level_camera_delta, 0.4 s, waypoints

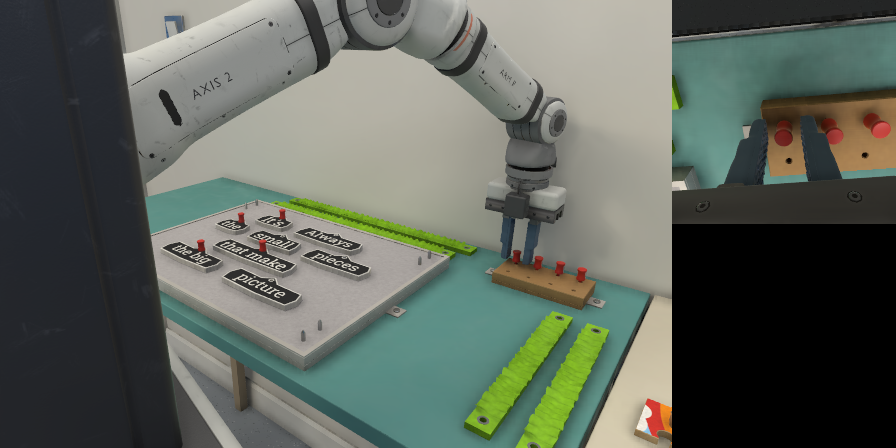R 304 344 748, 0 100 0, 77 0 -64, 26. Base. Camera 1183, 0 36 93, 100 0 0

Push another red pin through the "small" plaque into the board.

R500500500500500500474 B501500500
